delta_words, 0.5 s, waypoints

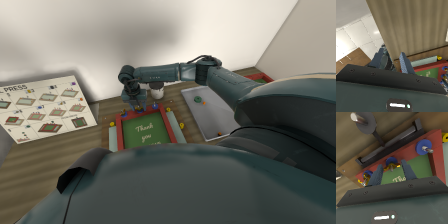R -157 474 382, 1 100 1, 100 -1 3, 51. L -449 328 -7, 0 100 -1, 24 1 97, 45. Base. Head -31 53. Camera 1365, 0 80 60, 100 0 0

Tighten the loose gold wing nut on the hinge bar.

R right 1 up 1 away 1 ccw 61 L right 0 B500500500
